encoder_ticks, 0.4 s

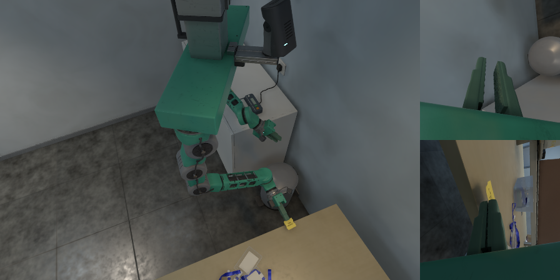R joints -30 -18 5 82 79 90 -9, 394 -267 774, 60 -73 -33, 21 -25 94, 0. L joints -51 -48 7 138 -18 -78 168, 299 92 944, 76 -1 -65, -65 2 -76, 14. Torso joints 364. Base. Camera 231 -712 2047, -22 54 -81, 97 24 -9
1703,1845,2105,2976,2946,3068,1945,0,1468,1501,2132,3616,1846,1162,3960,14,364,0,0,2048

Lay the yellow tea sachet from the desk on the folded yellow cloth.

1724,1671,2169,3201,3099,2891,1788,0,1467,1501,2132,3616,1846,1161,3961,14,364,0,0,2048
